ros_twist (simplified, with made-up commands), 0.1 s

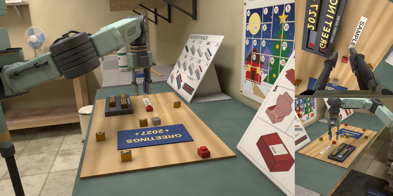R 677 77 944, -1 1 -100, 94 35 -1, 34. Camera 584 -831 1177, 12 95 -28, 99 -14 -7

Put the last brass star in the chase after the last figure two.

twist: {linear: {x: 0.264, y: -0.075, z: -0.022}, angular: {x: -0.04, y: -0.04, z: 0.83}}
gripper: {position: 0.034}
